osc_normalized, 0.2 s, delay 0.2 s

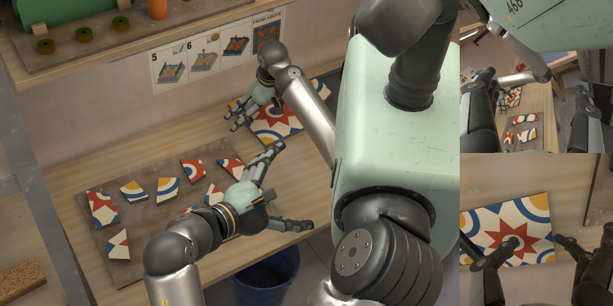R 293 -524 68, 7 -13 -99, 84 54 -1, 59, tips 0 -40 145, 23 102 129, 0 38 146, -23 100 131. L 203 -26 371, -63 -74 -25, -53 64 -56, 126, tips 0 76 145, 23 -74 147, 0 -74 147, -23 -74 147. Camera 207 641 1190, 10 -66 -74, -99 -16 0

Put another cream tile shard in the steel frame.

[0.211, 0.263, -0.009, 0.037, 0.026, -0.026, 0.05, 0.000, 0.000, 0.000, 0.000, 0.000, 0.000, 0.000, 0.000, 0.000, 0.000, 0.000, 0.000, 0.000, 0.000, 0.000, 0.000, 0.000, 0.000, -1.00, 0.000, 0.000, 0.000, 0.000, 0.000, 0.000, 0.000, 0.000, 0.000, 0.000, 0.000, 0.000]
